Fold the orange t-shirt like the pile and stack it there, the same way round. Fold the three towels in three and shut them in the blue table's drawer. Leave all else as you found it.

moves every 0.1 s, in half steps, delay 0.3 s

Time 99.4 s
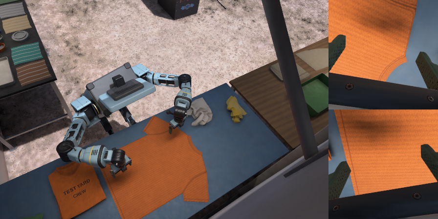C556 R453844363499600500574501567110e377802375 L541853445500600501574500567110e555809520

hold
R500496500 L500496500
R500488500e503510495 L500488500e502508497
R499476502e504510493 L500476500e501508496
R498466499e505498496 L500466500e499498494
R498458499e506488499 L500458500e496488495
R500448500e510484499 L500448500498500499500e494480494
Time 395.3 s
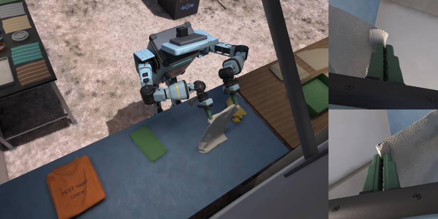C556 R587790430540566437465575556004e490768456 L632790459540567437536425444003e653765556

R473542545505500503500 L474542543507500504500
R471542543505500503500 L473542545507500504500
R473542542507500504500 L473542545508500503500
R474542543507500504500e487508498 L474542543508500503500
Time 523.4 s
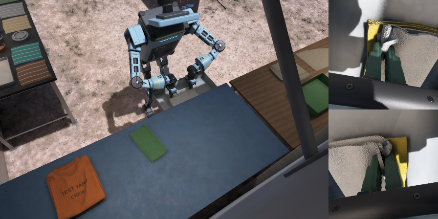C556 R537900555505599491450511586007e461835535 L581900581505599491551489414007e635814629

R498500513508500505535 L497500512508500505539
R494498513511500505500e505494496 L495498511510500507500
R492498512511500505500 L494498513508500505500
R492498512508500505500 L493498510507502504500
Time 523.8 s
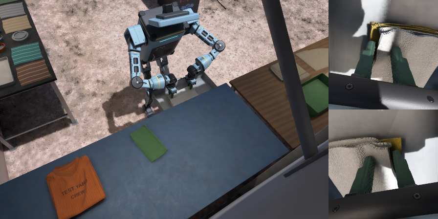C556 R537900557504600493450508586037e462835536 L581900583504600494551492414033e635814629

R496498507505500503500 L496498507505500503500
hold
hold
hold
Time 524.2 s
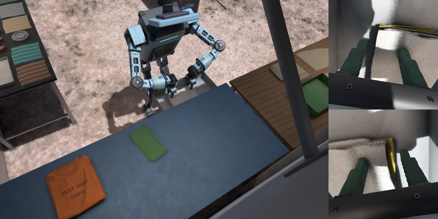C556 R535900559500600500449500586051e462835535 L580900585500600499550499414050e635814630

hold
R495498511 L494498513
R487490523 L487490523
R485474526 L485474526e506486502
R487458523 L487458523
R497446508 L495446508
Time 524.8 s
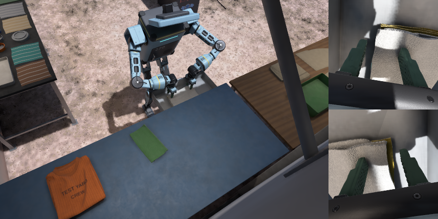C556 R534899561500600500449500586051e462835535 L579899587500600500551500414050e636814630

R505442492 L504442491
R511442483 L509442482
R510442481 L515442481
R503442478 L518444483
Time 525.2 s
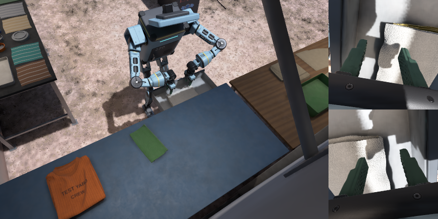C556 R532891564500600500449500586051e461833534 L577891590500600499551500414050e637810631

R498444474 L522444485
R491448470 L527448489e509460508
R485450464 L530450491e512462515
R480454461 L533456493
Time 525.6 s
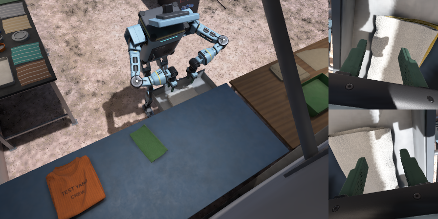C556 R534879560500600500449500586051e462827530 L580879586500600500551500414050e639802632

R476460460 L535460494
R473462458 L537462495
R470466459 L537466498
R468468457 L539468499
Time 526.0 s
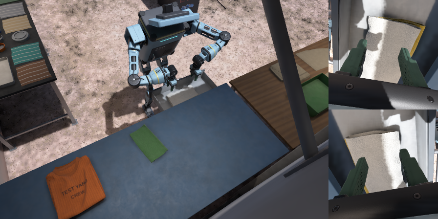C556 R531868552500600500449500586051e458821527 L586868584500600500551500414050e642795635

R468472457 L542472499
R473480465 L533480500
R479486474e473480497 L523486501
R488492485 L513492499
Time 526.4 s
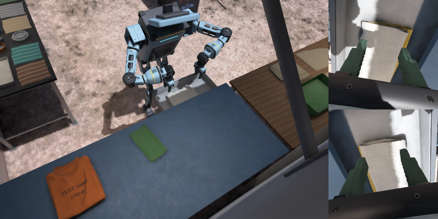C556 R525860543500600500449500586051e450815525 L594860584500600500551500414050e645791641

hold
hold
hold
R504486498500504500509 L509486494500504500510
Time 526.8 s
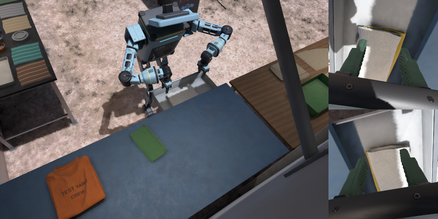C556 R520857537500600500449500586051e445812525 L600857584500600500551500414050e646789645

R505468496500508500500 L520470484500506500500
R510452492500512500500e511472491 L533452472500508500500
R514442493500516500500e516454487 L543440464501510498500
R520436492500518500500e520444484 L546436459501512498500
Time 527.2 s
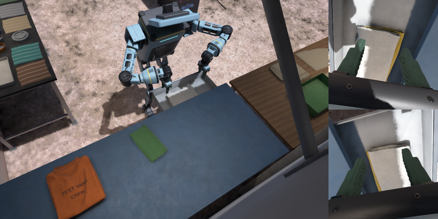C556 R521854537500600500451500587060e445811524 L601854583500600500549500413059e646788645

R521438490500518500500e520442487 L546438456500514500500
R524440489501520498500e523450491 L548440453500514500500
R525442490501520498500e526450493 L549442451500512500500
R528448494500522500500e530450494 L546450449500514500500
